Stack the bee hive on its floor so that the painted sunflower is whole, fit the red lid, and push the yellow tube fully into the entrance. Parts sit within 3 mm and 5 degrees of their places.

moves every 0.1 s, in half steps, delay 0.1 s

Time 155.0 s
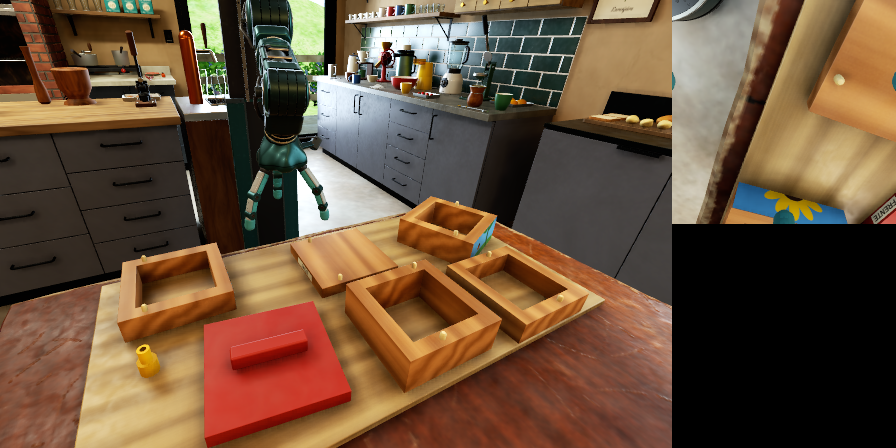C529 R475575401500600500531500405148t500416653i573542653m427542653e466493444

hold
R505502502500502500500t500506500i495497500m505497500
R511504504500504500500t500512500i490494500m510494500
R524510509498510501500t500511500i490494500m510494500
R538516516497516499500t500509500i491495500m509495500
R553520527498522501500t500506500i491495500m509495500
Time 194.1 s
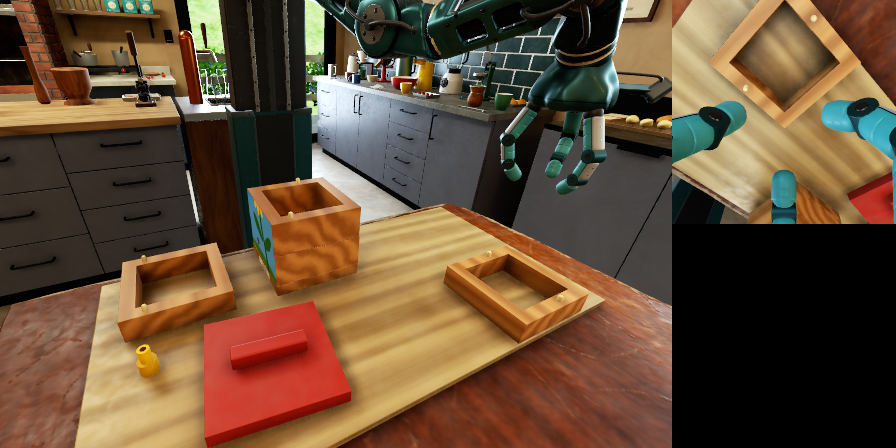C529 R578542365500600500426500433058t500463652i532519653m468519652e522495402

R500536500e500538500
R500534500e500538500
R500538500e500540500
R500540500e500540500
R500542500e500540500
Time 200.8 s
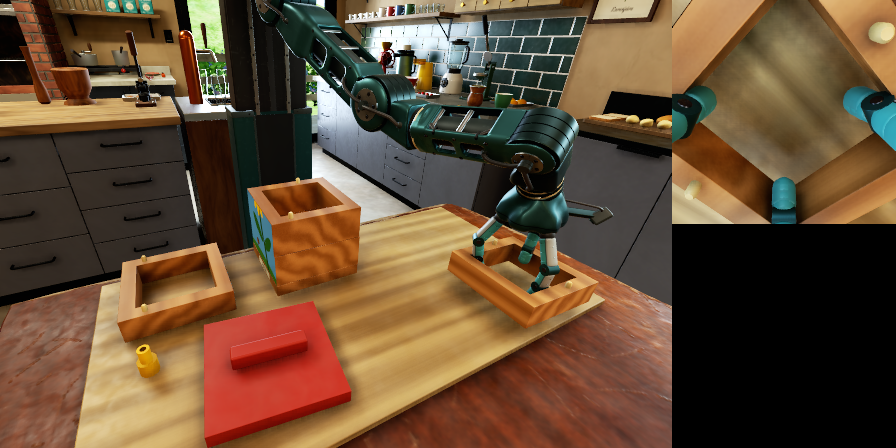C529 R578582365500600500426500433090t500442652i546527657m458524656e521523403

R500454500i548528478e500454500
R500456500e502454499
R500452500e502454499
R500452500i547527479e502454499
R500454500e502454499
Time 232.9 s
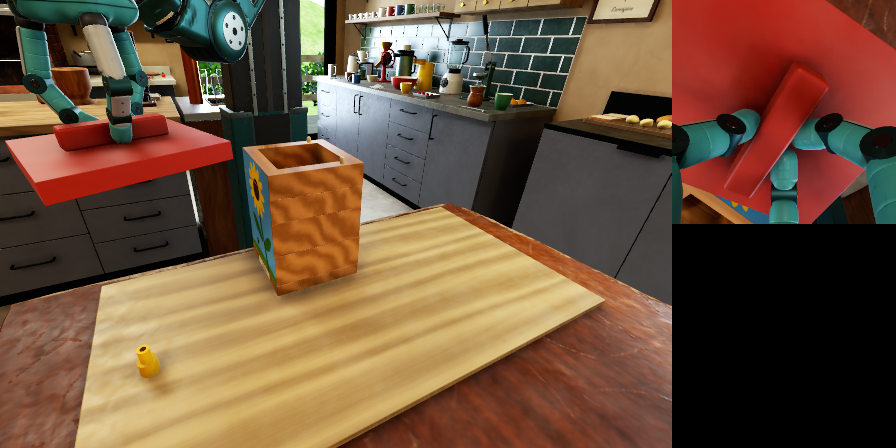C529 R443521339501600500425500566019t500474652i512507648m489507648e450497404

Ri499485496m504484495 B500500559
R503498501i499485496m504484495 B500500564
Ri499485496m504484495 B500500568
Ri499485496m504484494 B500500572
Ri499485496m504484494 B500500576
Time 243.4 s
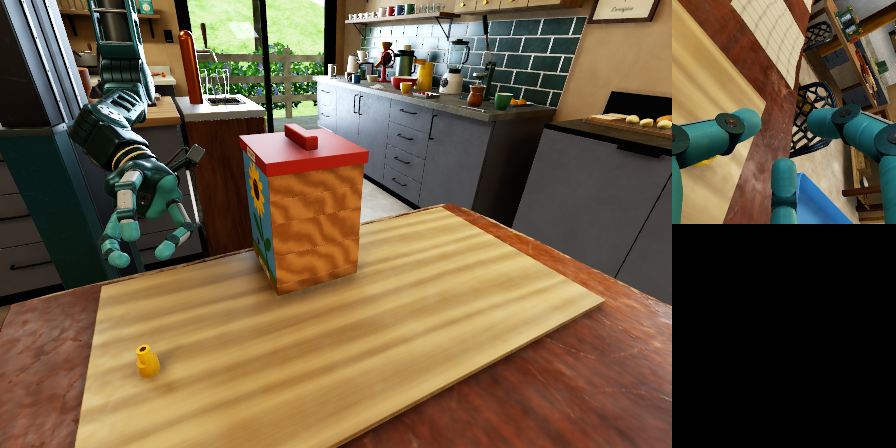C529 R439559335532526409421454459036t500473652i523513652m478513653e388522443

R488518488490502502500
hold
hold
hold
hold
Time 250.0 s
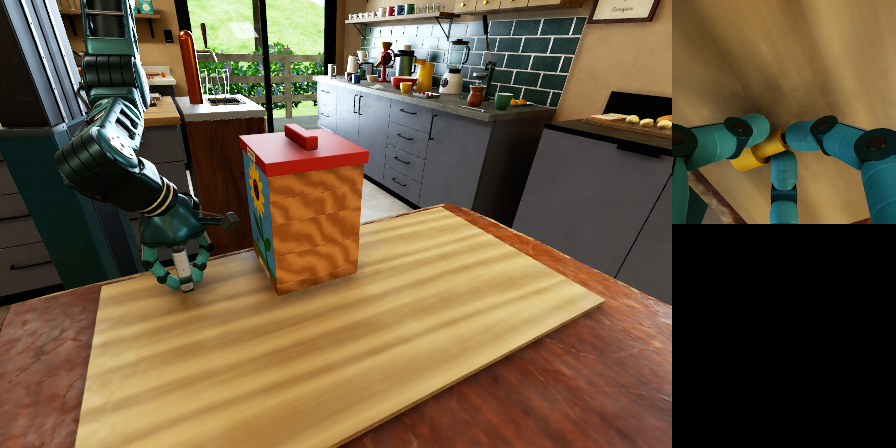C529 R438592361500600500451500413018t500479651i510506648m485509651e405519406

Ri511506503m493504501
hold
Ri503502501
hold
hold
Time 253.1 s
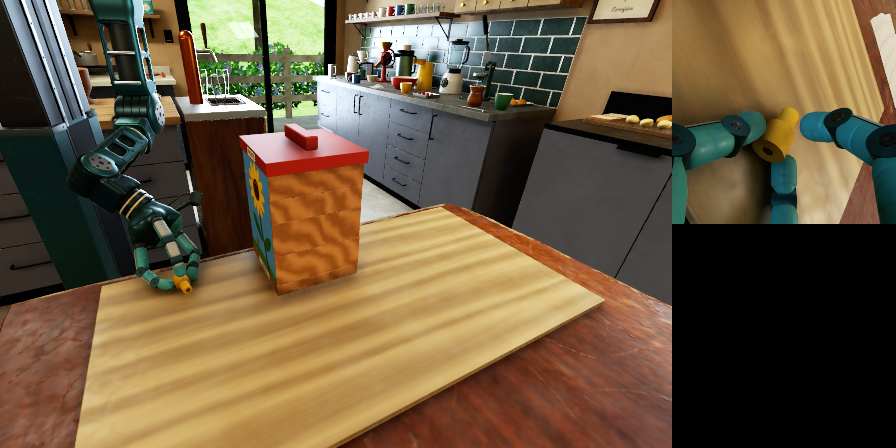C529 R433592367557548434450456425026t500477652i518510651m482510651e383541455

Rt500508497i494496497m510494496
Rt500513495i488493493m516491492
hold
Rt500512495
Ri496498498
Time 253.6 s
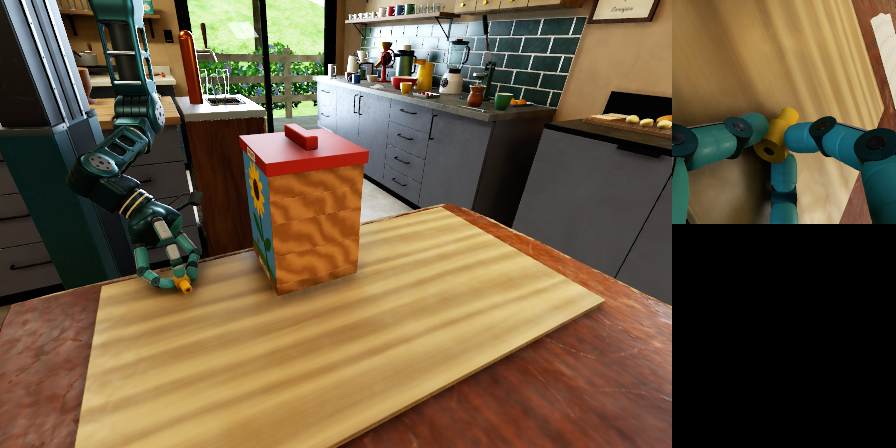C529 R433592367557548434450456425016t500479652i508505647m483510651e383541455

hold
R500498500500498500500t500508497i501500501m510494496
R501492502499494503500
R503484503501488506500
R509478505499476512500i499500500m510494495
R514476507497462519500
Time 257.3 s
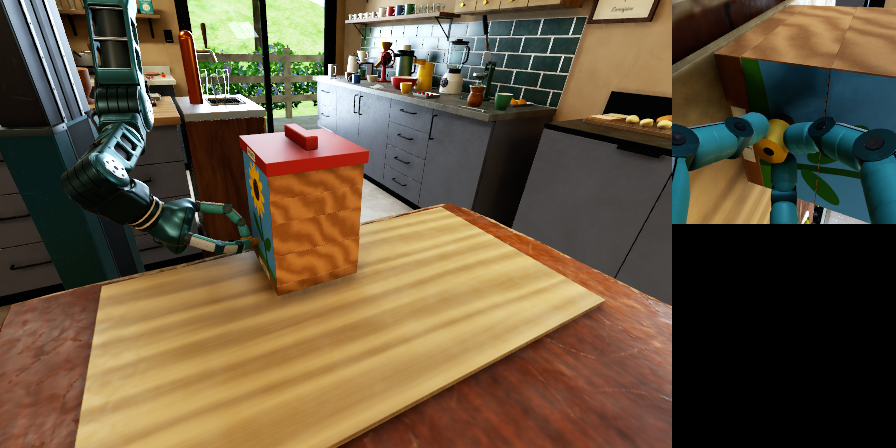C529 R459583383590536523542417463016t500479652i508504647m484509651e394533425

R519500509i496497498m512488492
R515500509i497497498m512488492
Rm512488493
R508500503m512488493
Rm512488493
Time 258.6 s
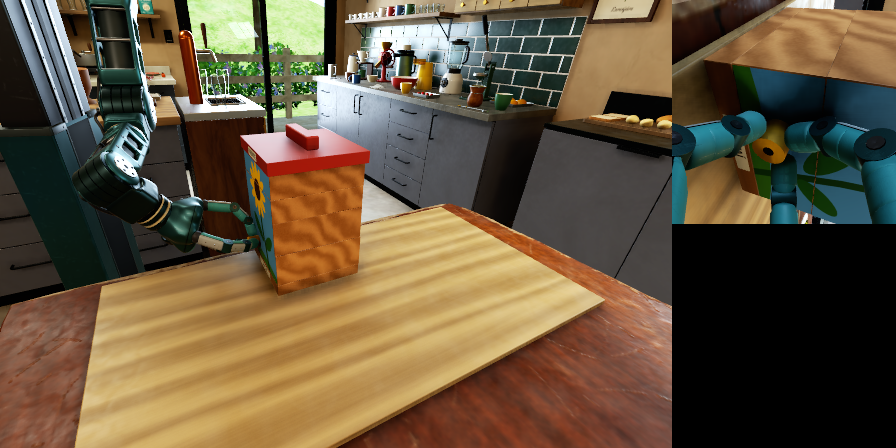C529 R461583385591536523542417463019t500477652i509505647m482510652e395533425

R486500493t500489500i515509503m489506500
R481500491t500492500i515509503
R474496485i512507503m494504501
R466490482i507504502
R458482479
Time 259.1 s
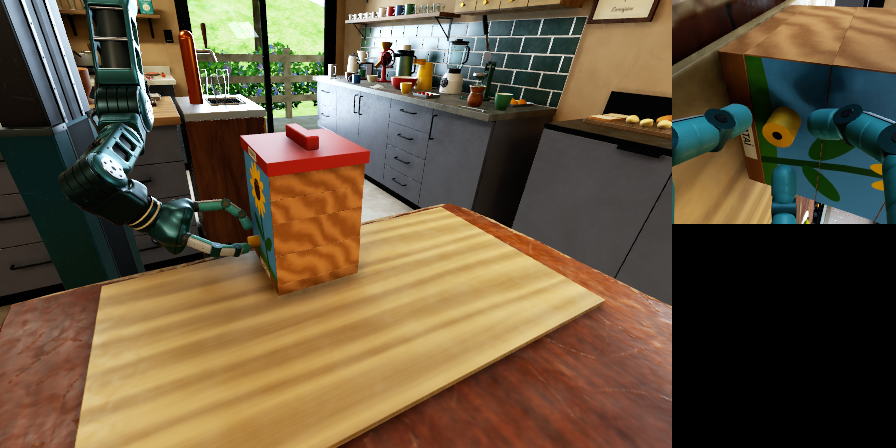C529 R457582382591536523542417463046t500467652i524514651m472516652e393533424

R455476476
R457470477i501501500
R464468483
R475472487
R483480492
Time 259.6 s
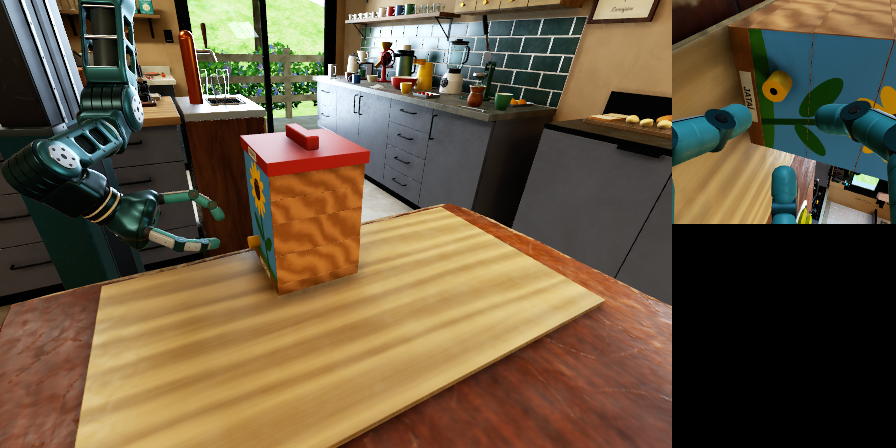C529 R445576376591536523542417463049t500467652i528516652m471517653e389532421

R492488497
hold
hold
hold
hold
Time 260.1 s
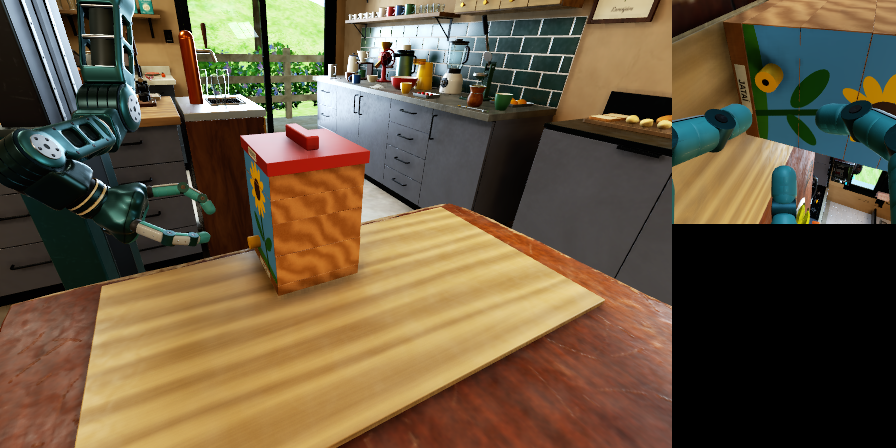C529 R443573375591536523542417463050t500467652i528516652m471517653e389532421

hold
hold
hold
hold
hold
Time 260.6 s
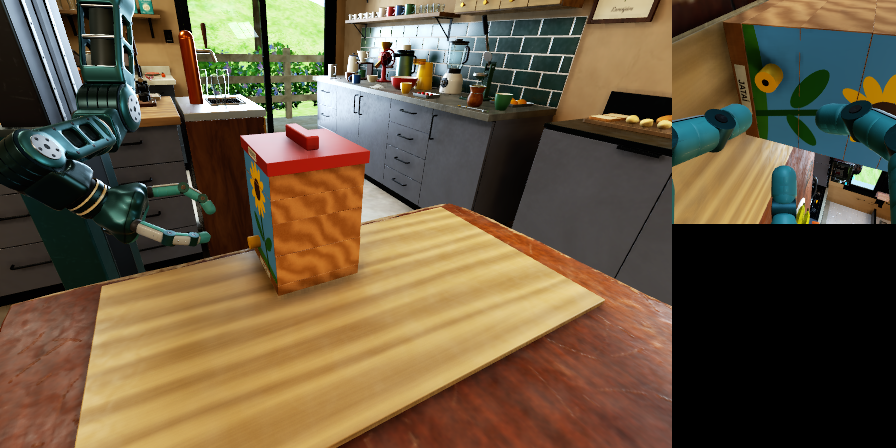C529 R443573375591536523542417463050t500467652i528516652m471517653e389532421

done
